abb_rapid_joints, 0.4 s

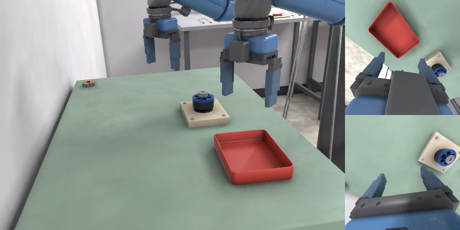R joints 18 8 107 0 -115 -18, 453 -338 129, 0 0 -100, 0 100 0, 94. L joints -24 24 83 0 -108 24, 533 11 129, 0 0 -100, 0 -100 0, 94. Torso joints 801. Base. Camera 1084 375 376, -62 -67 -40, -72 69 -6
T_ROB_R: MoveAbsJ [18.1,8.4,106.7,0.0,-115.1,-18.1], vmax, fine, tool0;
T_ROB_R: g_MoveTo 94.0;
T_ROB_L: MoveAbsJ [-24.3,24.5,83.4,0.0,-107.9,24.3], vmax, fine, tool0;
T_ROB_L: g_MoveTo 94.0;
Set_torso [800.9];
Set_base [0.0,0.0,0.0];

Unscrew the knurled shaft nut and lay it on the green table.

T_ROB_R: MoveAbsJ [17.7,7.9,107.7,-0.2,-115.4,-17.8], vmax, fine, tool0;
T_ROB_L: MoveAbsJ [-24.0,23.9,84.7,0.1,-108.3,24.1], vmax, fine, tool0;
Set_base [43.8,-64.9,6.5];
